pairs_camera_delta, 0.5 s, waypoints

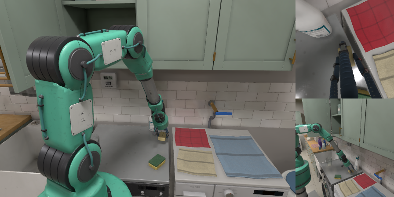R 110 248 1312, 16 62 77, 95 -30 4, 59. Camera 802, -1 -92 -38

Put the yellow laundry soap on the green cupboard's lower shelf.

position x=-57 y=-113 z=-135 rotation rx=-0.2 ry=-3.7 rz=-1.5 grip=-6
